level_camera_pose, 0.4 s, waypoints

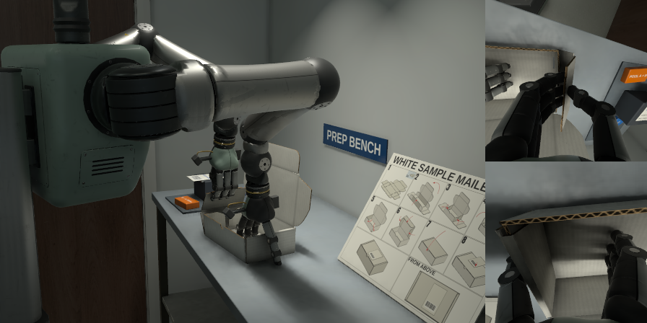R 48 494 1242, 6 100 7, -50 -3 87, 126, tips 0 -76 145, 23 76 146, 0 73 147, -23 74 147. L -66 394 1407, -10 98 18, -49 -20 85, 0, tips 0 10 144, 23 -6 147, 0 -7 146, -23 -6 146. Base. Camera 1391, 0 21 98, 100 0 0
R512624561506600507450497587126t500500500i500500500m500500500r500500500 L484599602490598518451480585000t500500500i500500500m500500500r500500500 B500500500

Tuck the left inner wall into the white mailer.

R512627560509600503450502587117t500507502i500483506m500499500r500499500 L484598601490598517451480585002t500501500i500499500m500498500r500498500
